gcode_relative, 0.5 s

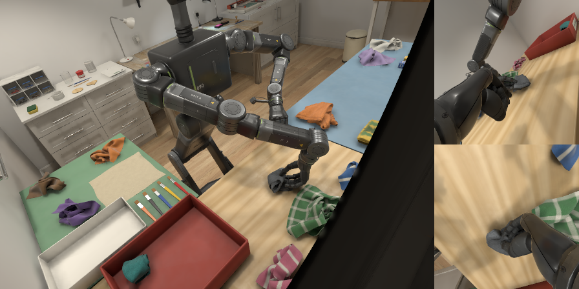R 440 5 839, -72 -45 -53, 45 27 -85, 5, tips 16 39 123, 21 59 124, 4 59 124, -12 56 122, -28 58 109. L 313 126 902, 37 -42 -83, -56 61 -56, 0, tips 21 -44 80, 17 -48 125, 6 -44 74, -10 -40 66, -22 -38 60. Base. Camera 843 -561 1619, -63 44 -64, 68 72 -17

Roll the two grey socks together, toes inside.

T1 G91 G1 X2.8 Y1.3 Z-1.7 A5.8 B-9.1 C-0.4 S4.3
T1 M100 (thumb) -1.1 -8.9 2.5
T1 M100 (index) -0.1 5.3 2.5
T1 M100 (middle) -0.3 3.1 1.6
T1 M100 (ring) 0.0 1.8 0.0
T1 M100 (little) 0.1 1.9 0.0
T2 G91 G1 X0.3 Y-0.4 Z0.0
